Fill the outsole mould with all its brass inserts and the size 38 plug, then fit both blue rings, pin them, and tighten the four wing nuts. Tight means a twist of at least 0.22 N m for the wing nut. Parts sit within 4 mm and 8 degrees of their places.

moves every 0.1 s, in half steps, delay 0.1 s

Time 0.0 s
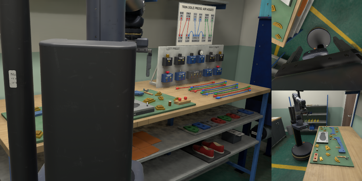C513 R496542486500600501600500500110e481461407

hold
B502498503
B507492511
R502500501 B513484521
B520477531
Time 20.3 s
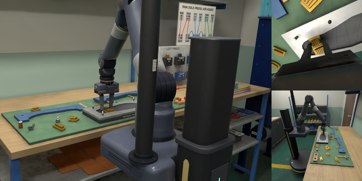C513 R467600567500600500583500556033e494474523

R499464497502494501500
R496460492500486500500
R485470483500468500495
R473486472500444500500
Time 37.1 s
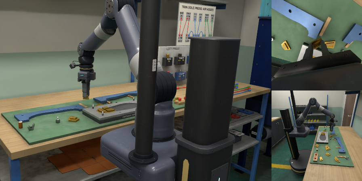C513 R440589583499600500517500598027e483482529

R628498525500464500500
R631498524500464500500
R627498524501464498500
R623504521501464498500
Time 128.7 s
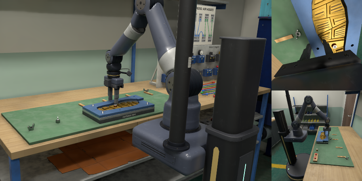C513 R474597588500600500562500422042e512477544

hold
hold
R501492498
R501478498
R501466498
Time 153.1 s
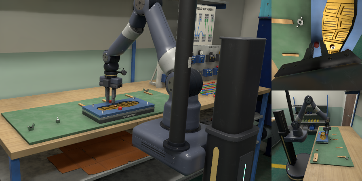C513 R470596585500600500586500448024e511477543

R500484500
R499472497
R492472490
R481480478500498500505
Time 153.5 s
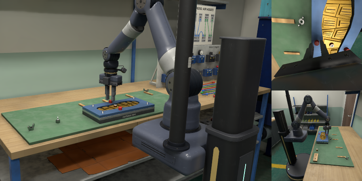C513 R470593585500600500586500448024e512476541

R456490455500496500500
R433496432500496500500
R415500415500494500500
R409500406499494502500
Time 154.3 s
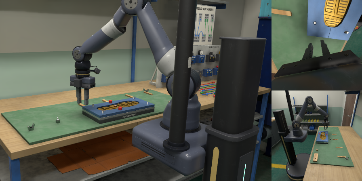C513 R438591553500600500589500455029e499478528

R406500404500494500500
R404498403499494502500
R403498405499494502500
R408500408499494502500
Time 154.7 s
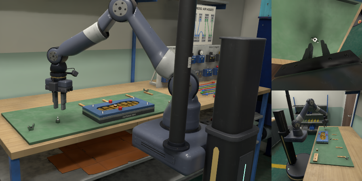C513 R416591532500600500591500459029e487485518

R411508410499494502500
R423516421499494502500
R447518447
R470516470499498502500
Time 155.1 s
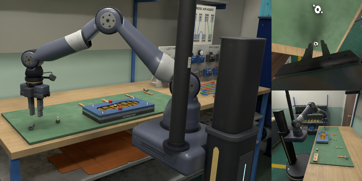C513 R398593514500600500593500463029e475496510

R486508488
hold
hold
hold
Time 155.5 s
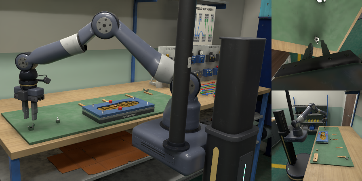C513 R395595511500600500593500463029e472500508

hold
R504520501500500500497
R503542502
R502552501
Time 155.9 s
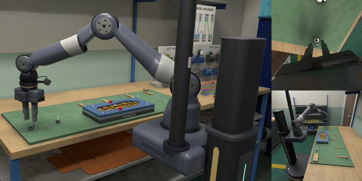C513 R396598511500600500593500463026e472501508

R502542501
R503528499
R503512499
hold
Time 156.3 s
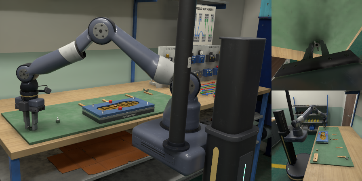C513 R395606511500600500593500463026e469505508

hold
R502496501502500501483
hold
hold
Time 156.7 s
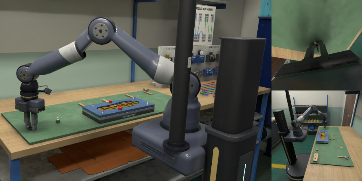C513 R395606511499600500593501463021e469505508

hold
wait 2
R503480499
R504458501499498502500
R514436505500492500500
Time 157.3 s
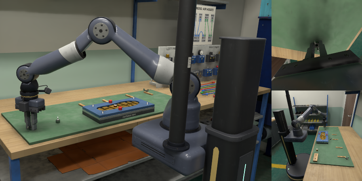C513 R395605511499600501593501463018e469505508

R530430513500484500500
R561444527498468499500
R593464542498452499500
R615482552500440500500
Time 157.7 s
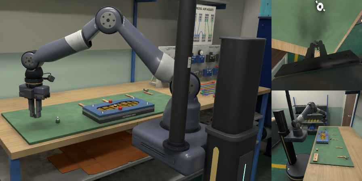C513 R402592514499600500597501476018e477494509

R624494556500434500500
R629498559501430498500
R629498559501430498500
R629498559501430498500
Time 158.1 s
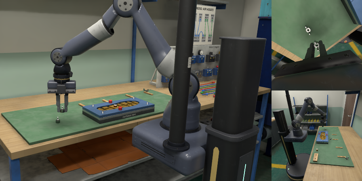C513 R427590526498600500597502523018e493479514

R626500557501432498500
R618502554501436498500
R604504550501444498500
R574508536500460500500
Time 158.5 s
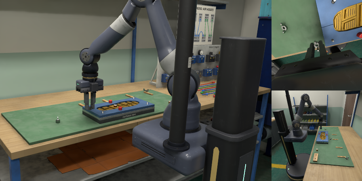C513 R454591539499600500574501567018e508471519

R544510521500476500500
R519508508501488498500
hold
hold
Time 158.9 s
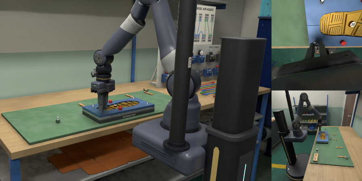C513 R465593544499600500558501582018e513469521

hold
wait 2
R500502500
R502506501
R502508501
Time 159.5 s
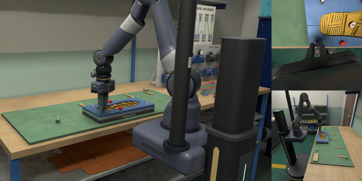C513 R465593544499600500558500582018e513469521

R502508501
R502506501
R502506501500506500500
R503504499500536500500
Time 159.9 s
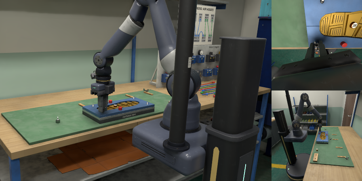C513 R465595544500600500558500582018e511470522

R503500499500566500500
R502500501500582500500
R502500501500584500500
R502500501500584500500
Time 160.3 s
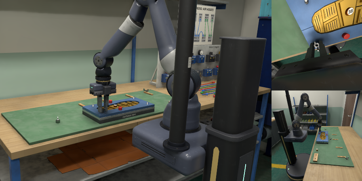C513 R465595544499600500586500552018e511470522

R502500501500584500500
R502500501500584500500
R502500501500578500500
R502500501500550500500
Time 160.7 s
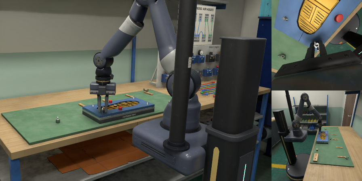C513 R465596544499600500600501492018e511470522

hold
hold
hold
R502500501500500500522
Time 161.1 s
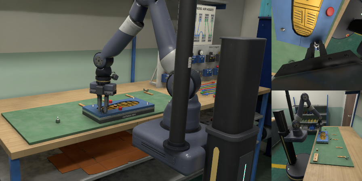C513 R465596544499600500595501470018e511470522

hold
hold
hold
hold
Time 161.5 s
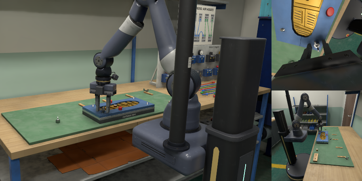C513 R465596544499600500595501470040e511470522

hold
R504494498
R507482497
R514480507500496500500
R522490527500486500500
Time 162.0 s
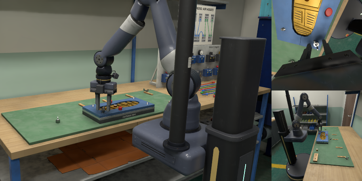C513 R465593544499600500596501471040e512469521

R536498532500480500500
R550498519500478500500
R550498491500478500500
R538500458501478498500
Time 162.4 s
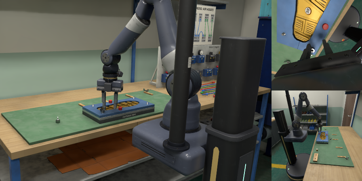C513 R473593549499600500599501485041e517468522

R511500442501476498500
R478500444500476500500
R455500470499478502500
R447500510500478500500
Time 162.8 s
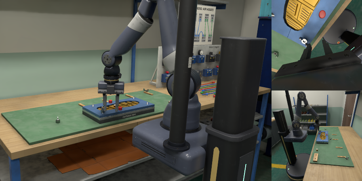C513 R473593538499600501600501502039e519466518

R457500546500478500500
R479500570499478502500
R510500570499478502500
R538500548500478500500
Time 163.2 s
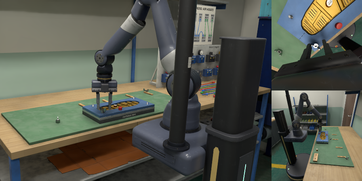C513 R466593548499600500598501518040e513469522

R554498513500478500500
R554498474500478500500
R535500449503478499500
R502500441503478499500
